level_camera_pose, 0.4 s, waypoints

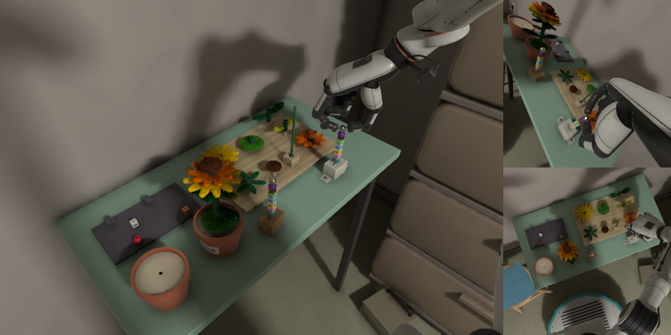R 205 478 659, 0 100 1, -96 0 28, 7, tips 21 46 155, 29 85 157, 9 63 99, -14 59 88, -31 58 80. Base. Camera 1368, -1 67 74, 100 2 0
R551619415500600501404500528007t500500500i500500500m500500500r500500500l500500500 B500500500

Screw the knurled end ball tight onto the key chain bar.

R551619415500600501404500528000t493511499i507489498m500500499l501500500
